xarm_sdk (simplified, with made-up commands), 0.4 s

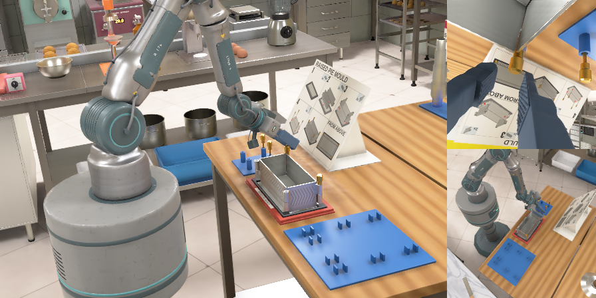R 589 107 117, 74 12 -67, -14 99 2, 32. Camera -304 -1357 830, 39 84 -39, 89 -45 -8
arm.set_servo_cartesian([589.4, 106.7, 117.3, 178.1, 48.2, -173.6])
arm.set_gripper_position(304)

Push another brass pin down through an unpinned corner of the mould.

arm.set_servo_cartesian([568.9, 163.7, 136.1, 179.6, 47.3, -166.1])
